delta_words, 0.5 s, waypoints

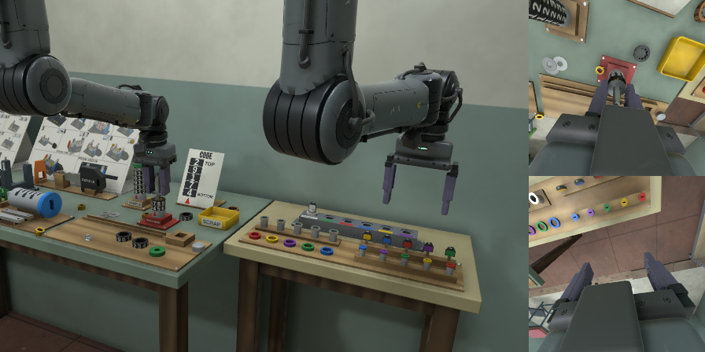R 300 250 754, 0 100 0, 90 0 -43, 94. L -259 347 1047, 4 100 9, 96 -1 -29, 33. Base. Camera 1244, 1 27 96, 100 -5 0

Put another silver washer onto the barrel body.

R right 0 L right 1 down 16 open 15 B500500500
